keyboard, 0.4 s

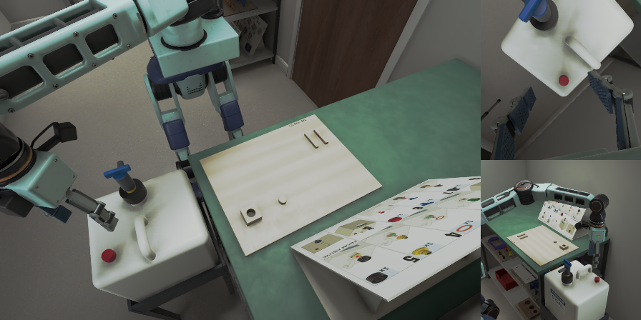R -312 448 190, 1 100 1, 98 -1 -18, 90. Base. Camera 597, -3 81 58, 100 3 0

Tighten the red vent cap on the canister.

esc
